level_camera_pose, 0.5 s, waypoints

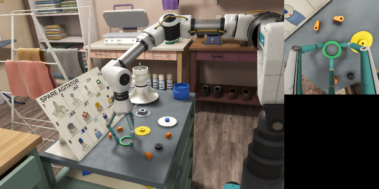R -107 573 812, 0 100 0, 100 0 5, 62, tips 0 -37 200, 33 19 200, -33 19 200. Base. Camera 586, -3 41 91, 100 7 0
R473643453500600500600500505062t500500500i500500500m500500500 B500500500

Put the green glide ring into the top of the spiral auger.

R473638454500600500600500505047t500506499i494496499m507497499
